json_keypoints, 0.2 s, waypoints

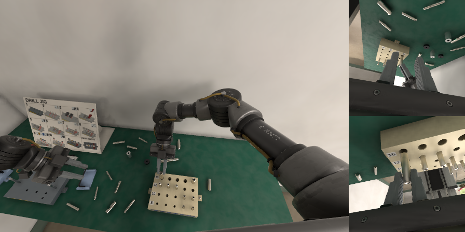R 370 34 105, -64 14 -76, -21 -98 0, 15. L 350 330 210, 0 -57 -82, 100 0 0, 30. Base. Camera 130 -6 726, 68 -5 -73, -8 -100 0
{"right": {"points": [446.3, 17.5, 195.3, 373.2, 51.1, 104.6, 365.9, 17.1, 104.6]}, "left": {"points": [350.0, 398.6, 308.8, 374.7, 329.8, 210.4, 325.1, 329.6, 210.6]}, "base": [0.0, 0.0, 0.000]}

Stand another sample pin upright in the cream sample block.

{"right": {"points": [446.3, 17.8, 185.1, 372.1, 44.8, 94.2, 367.9, 25.2, 94.0]}, "left": {"points": [349.8, 398.3, 308.8, 374.5, 329.5, 210.4, 324.9, 329.3, 210.6]}, "base": [0.0, 0.0, 0.001]}
